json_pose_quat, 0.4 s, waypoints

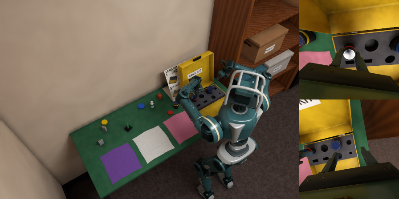R 468 -289 205, 31 -1 -95, -1 -100 1, 70. L 501 -45 88, 1 2 -100, -33 -94 -2, 37. Base. Camera -551 927 1764, 57 -29 -77, -52 -85 -7
{"right": {"position": [0.468, -0.289, 0.205], "rotation": [0.004, 0.988, -0.003, 0.157], "gripper": 0.070}, "left": {"position": [0.501, -0.045, 0.088], "rotation": [0.009, -0.986, 0.169, -0.001], "gripper": 0.037}, "base": [0.000, 0.000, 0.000]}

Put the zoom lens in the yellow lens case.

{"left": {"position": [0.501, -0.044, 0.064], "gripper": 0.001}}
